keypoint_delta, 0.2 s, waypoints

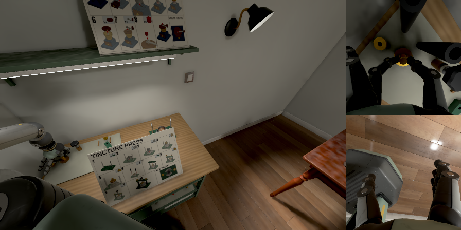R 336 1123 -193, 15 99 4, 69 -7 -72, 126, tips 0 -75 145, 23 74 147, 0 74 147, -23 74 147. L -711 693 384, -23 97 11, 42 0 91, 15, tips 0 17 145, 23 -101 131, 0 -16 146, -23 -102 130. Base. Head 20 41. Camera 1585, 0 65 76, 100 0 0

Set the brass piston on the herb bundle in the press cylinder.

R500500500t500500500i500500500m500500500r500500500 L499499500494501487507501513t500488495i500506505m500520492r500506505 B500500500
